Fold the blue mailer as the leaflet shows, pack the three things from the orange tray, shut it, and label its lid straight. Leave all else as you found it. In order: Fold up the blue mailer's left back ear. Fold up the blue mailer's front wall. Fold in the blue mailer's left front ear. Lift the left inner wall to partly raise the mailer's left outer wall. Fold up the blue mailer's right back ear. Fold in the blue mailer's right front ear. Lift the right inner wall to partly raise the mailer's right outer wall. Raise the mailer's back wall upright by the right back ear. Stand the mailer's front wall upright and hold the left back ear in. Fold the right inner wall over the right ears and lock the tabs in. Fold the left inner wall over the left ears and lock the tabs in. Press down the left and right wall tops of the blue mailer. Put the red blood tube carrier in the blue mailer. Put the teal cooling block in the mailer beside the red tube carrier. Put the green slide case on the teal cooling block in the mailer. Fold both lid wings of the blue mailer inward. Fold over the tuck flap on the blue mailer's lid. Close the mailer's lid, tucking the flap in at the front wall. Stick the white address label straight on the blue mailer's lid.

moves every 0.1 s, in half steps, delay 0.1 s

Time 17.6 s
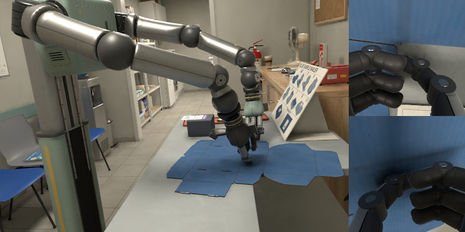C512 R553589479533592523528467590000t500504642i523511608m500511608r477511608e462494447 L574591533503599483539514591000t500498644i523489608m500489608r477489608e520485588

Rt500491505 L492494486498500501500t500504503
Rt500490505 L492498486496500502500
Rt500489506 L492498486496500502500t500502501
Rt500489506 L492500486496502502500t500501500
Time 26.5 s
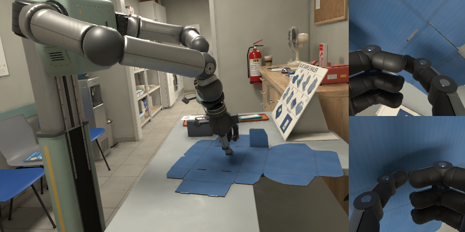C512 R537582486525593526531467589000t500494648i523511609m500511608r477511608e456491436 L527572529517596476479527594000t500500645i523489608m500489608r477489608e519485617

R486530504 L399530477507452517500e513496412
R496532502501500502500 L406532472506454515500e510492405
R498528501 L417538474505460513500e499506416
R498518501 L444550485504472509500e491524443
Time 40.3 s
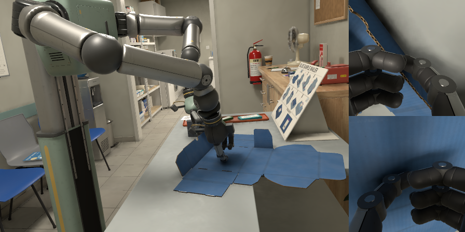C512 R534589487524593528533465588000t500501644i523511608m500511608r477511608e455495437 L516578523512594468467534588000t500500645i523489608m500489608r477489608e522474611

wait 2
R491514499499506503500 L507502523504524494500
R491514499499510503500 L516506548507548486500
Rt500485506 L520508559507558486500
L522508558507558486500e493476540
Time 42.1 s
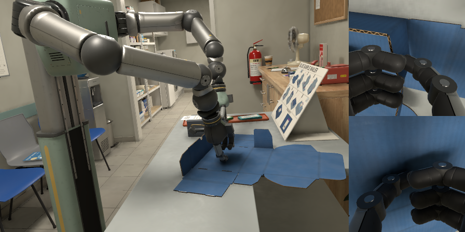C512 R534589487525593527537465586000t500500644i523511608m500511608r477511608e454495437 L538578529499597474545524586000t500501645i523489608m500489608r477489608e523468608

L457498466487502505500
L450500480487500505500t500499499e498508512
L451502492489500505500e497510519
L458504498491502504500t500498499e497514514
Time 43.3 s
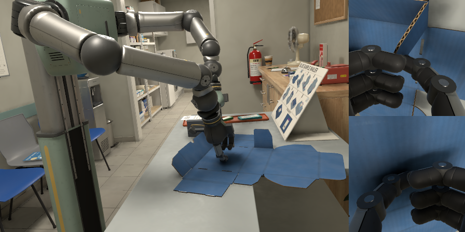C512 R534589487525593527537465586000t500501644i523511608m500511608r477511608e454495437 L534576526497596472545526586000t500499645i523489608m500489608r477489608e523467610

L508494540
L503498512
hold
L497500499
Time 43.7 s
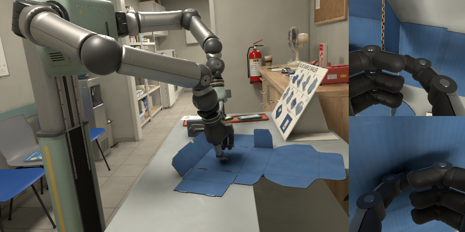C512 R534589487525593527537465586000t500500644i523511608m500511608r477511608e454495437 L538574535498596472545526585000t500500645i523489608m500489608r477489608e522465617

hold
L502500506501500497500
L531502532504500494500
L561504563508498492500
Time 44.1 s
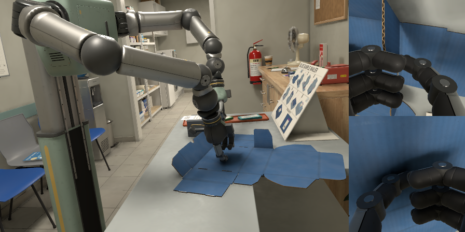C512 R534589487525593527537465586000t500500644i523511608m500511608r477511608e454495437 L538574536498596472545526585000t500500645i523489608m500489608r477489608e522465617

L577508574509498490500
L582512570509500490500e499498509
Re503504507 L583522563507500491500e501504497
Rt500487507 L580532551505498491500e502518488
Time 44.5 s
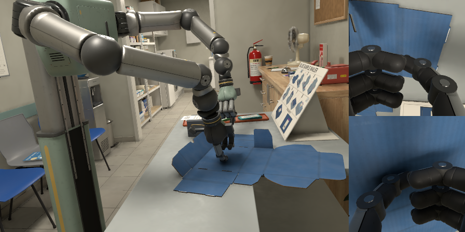C512 R534589487525593527537465586000t500500644i523511608m500511608r477511608e454496436 L554576550505597478546518587000t500500645i523489608m500489608r477489608e521464621

L556550535501498493500e507532480
L527564519
L510552504
Rt500485506 L502536499
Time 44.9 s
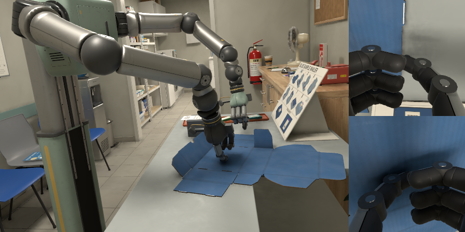C512 R534589487525593527537465586000t500501645i523511608m500511608r477511608e454495436 L567587558509597479546514588000t500500645i523489608m500489608r477489608e521470618

L499514498
Lt500502502
hold
hold
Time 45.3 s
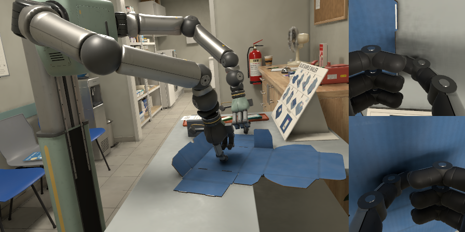C512 R534589487525593527537465586000t500501645i523511608m500511608r477511608e454495437 L568591559510597479546514588000t500498643i523489608m500489608r477489608e521473617

L491500493t500504503
L488496488
L489496483t500504503
Rt500485506 L489498483498500501500t500504502
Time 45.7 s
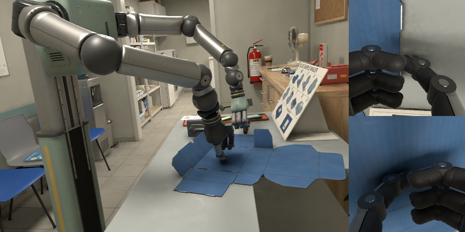C512 R534589487525593527537465586000t500501644i523511608m500511608r477511608e454495437 L566590557510597479546514588000t500499645i523489608m500489608r477489608e521472617

L489500485496502502500
L489500485495502504500
hold
L492500491t500498500
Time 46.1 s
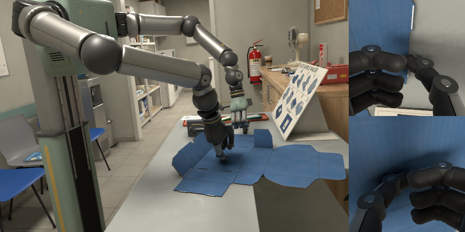C512 R534589488525593527537465586000t500500645i523511608m500511608r477511608e455495437 L565589555508597477546517587000t500505647i523489608m500489608r477489608e521472617

L492498491t500496499
L494494492t500495498
L494492492t500494498
L494488492t500493497
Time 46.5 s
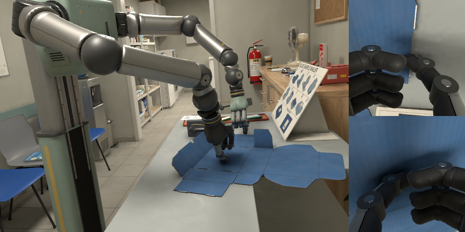C512 R534589487525593527537465586000t500500644i523511608m500511608r477511608e454495437 L565589555508597477546517587000t500506648i523489608m500489608r477489608e521472617

L494480492t500492497
L493476490496502502500t500491496
L493474488t500490495
Rt500486506 L490474487t500489495
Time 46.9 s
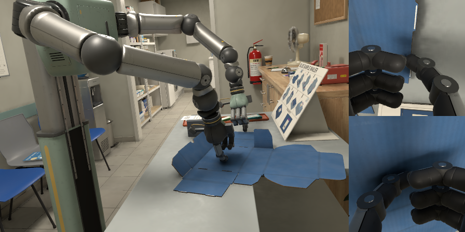C512 R534589488525593527537465586000t500500644i523511608m500511608r477511608e454495436 L565585555507597476547518587000t500506648i523489608m500489608r477489608e521470618

L489472483t500488494
L488472481502500499500t500487494
L489472479t500487493e506480484
Rt500487506 L488476477502500499500t500487493e506482482
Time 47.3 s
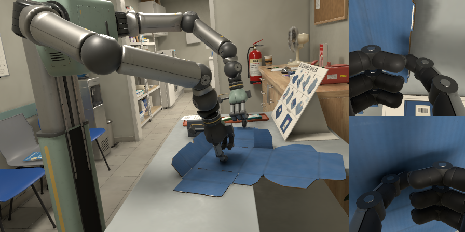C512 R534589487524593527537466586000t500500645i523511608m500511608r477511608e454495436 L564580553508597478546516587000t500503647i523489608m500489608r477489608e521467619

L489482479504500498500t500487493
L490490482t500489493
L497506499496500502500
Rt500488506 L504526516493502503500t500492496
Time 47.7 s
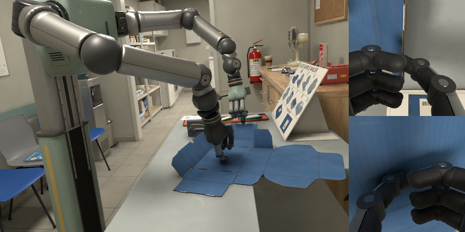C512 R534589487525593527537465586000t500500645i523511608m500511608r477511608e454495437 L564577551509597480546514588000t500497643i523489608m500489608r477489608e522464617

L509538527t500494497
L508544525
L506544519504500498500t500497499
L504542516506498498500
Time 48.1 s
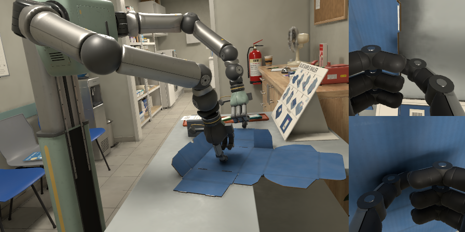C512 R534589487524593527537466586000t500501644i523511608m500511608r477511608e454495436 L566585557508597477547517587000t500492641i523489608m500489608r477489608e521469619

L503528507
R492514501498500501500 L501510502t500502501
L498502501502500499500t500503502
Rt500486506 Lt500504503
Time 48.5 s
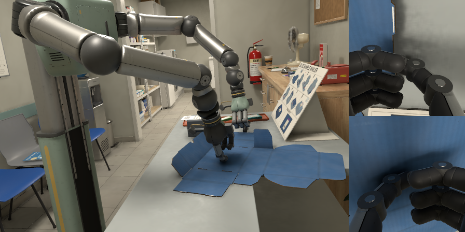C512 R534589487525593526537466586000t500501644i523511608m500511608r477511608e454495436 L567590558509597479546514588000t500492641i523489608m500489608r477489608e521472617

L497498499t500508504
hold
hold
R494514500
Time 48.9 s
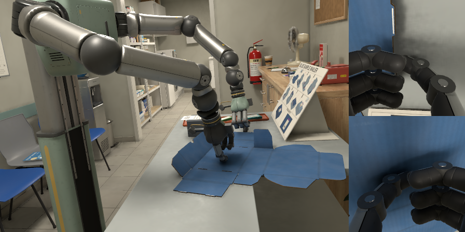C512 R534589487525593526537466586000t500501644i523511608m500511608r477511608e454495436 L567590558509598480546514588000t500498644i523489608m500489608r477489608e521472617

L496500495
L492500486
L488498481
L490498482
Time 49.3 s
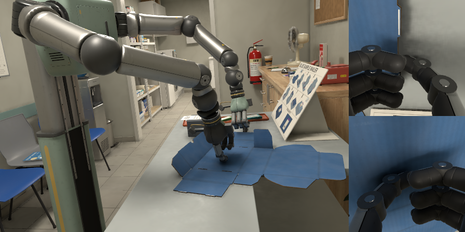C512 R534589487525593526537466586000t500501644i523511608m500511608r477511608e454495436 L566590557509598480546514588000t500500645i523489608m500489608r477489608e521472617

L493496488493502503500
L496492495478504509500
L500488500466506517500t500495499
L501484502457510522500t500494498
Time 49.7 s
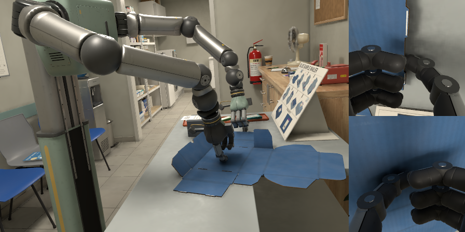C512 R534589487525593526537466586000t500500644i523511608m500511608r477511608e454495436 L565589556504595470546524585000t500505647i523489608m500489608r477489608e521473619

L500480500449510524500t500493498
L498476496447510524500t500493497
L498474494447510524500
L495472489447510524500t500496498
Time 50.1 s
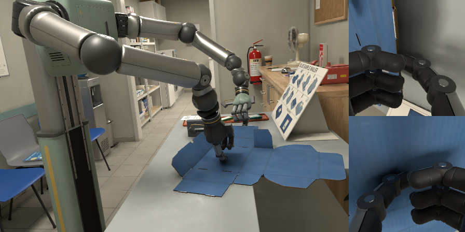C512 R534589487525593526537466586000t500500645i523511608m500511608r477511608e454495436 L565584555485577438544561566000t500499645i523489608m500489608r477489608e518479627

L490466482457508521500
L485458474471506514500t500498499
L479450461t500499499
L473444451502500499500t500500499
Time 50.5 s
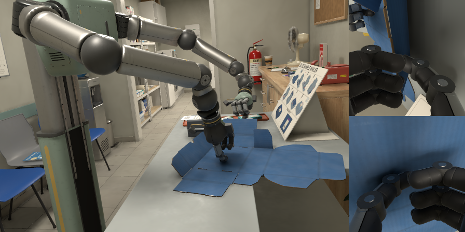C512 R534589487525593526537466586000t500500644i523511608m500511608r477511608e454495436 L563575550472555421538582544000t500498644i523489608m500489608r477489608e516487625

Rt500487506 L469442442515498494500e504444520
L466444434525496487500t500501500e510432509
L463450427531494485500t500501501
L458460422532494484500t500501501
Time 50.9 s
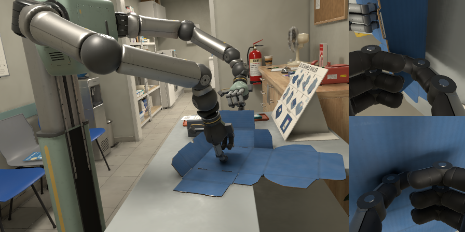C512 R534589487525593526537466586000t500500644i523511608m500511608r477511608e454495437 L555562535480569430542570557000t500498644i523489608m500489608r477489608e517473630

L460472421531494485500t500501501
L464484426525494487500t500501501
L473494446516496491500
L485498476507500497500
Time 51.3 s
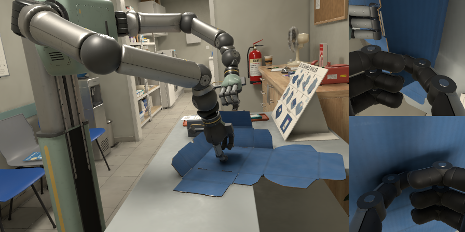C512 R534589487525593527537466586000t500500644i523511608m500511608r477511608e454495437 L549559521489581443545555570000t500500645i523489608m500489608r477489608e520468623

hold
L500500500500500500500
L500500500
hold
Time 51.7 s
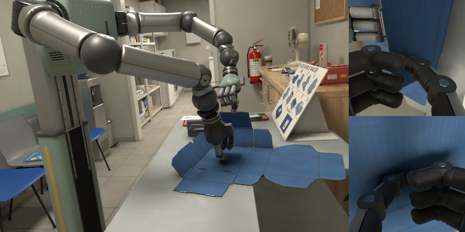C512 R534589487525593526537466586000t500501644i523511608m500511608r477511608e454495437 L548559520489583445546554571000t500500645i523489608m500489608r477489608e521467620

hold
hold
L499500498
hold
Lt500501500
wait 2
L520502542496500502500
L541506582492502506500e486498543
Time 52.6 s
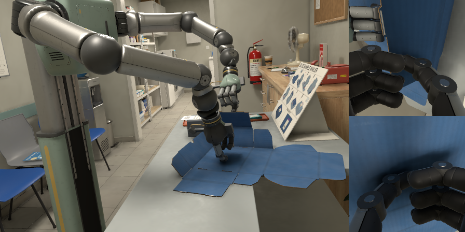C512 R534589487525593527537466586000t500501644i523511608m500511608r477511608e454495437 L548559520489582444546554570000t500500645i523489608m500489608r477489608e521467620

L549512601490502507500e485502546
R494508500 L544508594493502503500
R494480500 L539478581504500498500t500499500
R493450494 L530444555514498492500
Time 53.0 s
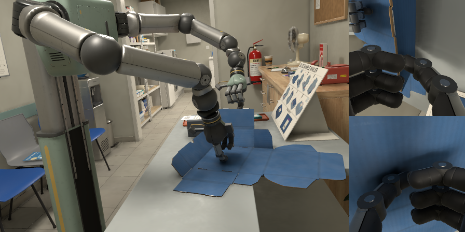C512 R534588488524593526537466586000t500499646i523511608m500511608r477511608e454495436 L559561541486579440545559567000t500501645i523489608m500489608r477489608e518468630

R498438464496500502500t500493502 L504430490523496488500
R499448431493500505500t500506497 L480436428529494488500
R501472404490502507500t500510496 L479464387526496489500e533462397
R503494390488502507500t500510496 L484496374519496494500e532482369
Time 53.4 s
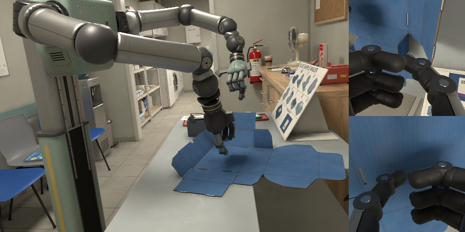C512 R534577478522595523538470587001t500492648i523511608m500511608r477511608e453489432 L559548536495588453547543577000t500500645i523489608m500489608r477489608e518458628

R505504387488502507500 L490514374516496496500
R504504392488502507500 L491524382514498496500
R502502393488500507500 L491542391507500495500
R501508400488500507500 L494566405501500493500
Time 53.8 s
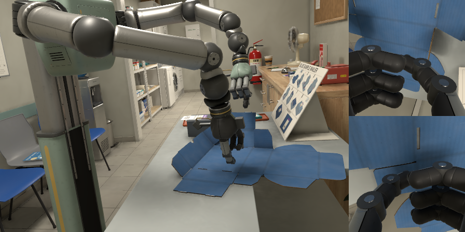C512 R535578453517598514541480589000t500499645i523511608m500511608r477511608e453484430 L558552509498593464546533582000t500500645i523489608m500489608r477489608e523456600

R500532428491502504500 L501588426497500493500
R500552459494502502500 L504602442494500492500
R498550486496500502500 L503602462492500492500
R499532498 L503592477493500494500e481566456
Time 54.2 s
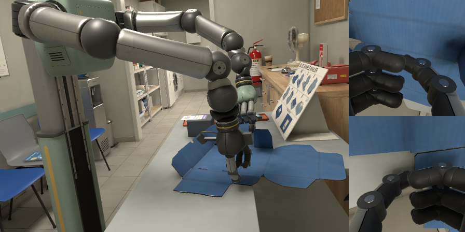C512 R536587438514599509542486590000t500500645i523511608m500511608r477511608e457486434 L558572493502593462548532582000t500500645i523489608m500489608r477489608e522470581

R496516502 L501582493
L500566500
Rt500498501 L499550503
L499534503
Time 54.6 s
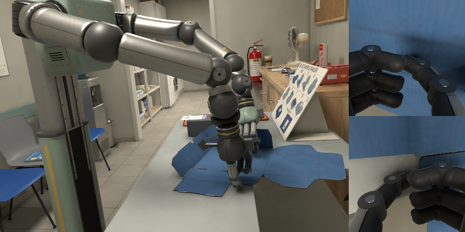C512 R536589438514599508542486590000t500502644i523511608m500511608r477511608e458488437 L559589491503592460548533581000t500500645i523489608m500489608r477489608e518482573

R496502506
Rt500497502 L495510504t500504502
Rt500497502 Lt500505503
Rt500496502 L494508502500500500500t500507504
Lt500508504
